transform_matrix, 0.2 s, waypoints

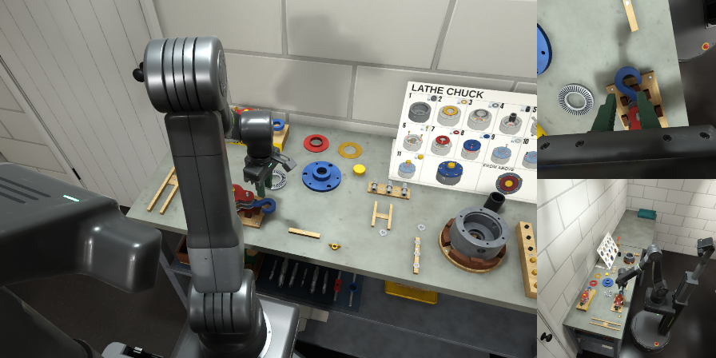R 434 35 118, 0 1 -100, -97 25 0, 28. Base. Camera -204 -214 921, 63 23 -75, 28 -96 -7
matrix: -0.252 -0.968 0.001 0.434 -0.968 0.252 0.006 0.035 -0.006 0.000 -1.000 0.118; gripper: 0.028
base: 0.000 0.000 0.000

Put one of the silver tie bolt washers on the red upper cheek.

matrix: -0.149 -0.989 -0.002 0.435 -0.989 0.149 0.002 -0.018 -0.002 0.002 -1.000 0.114; gripper: 0.029
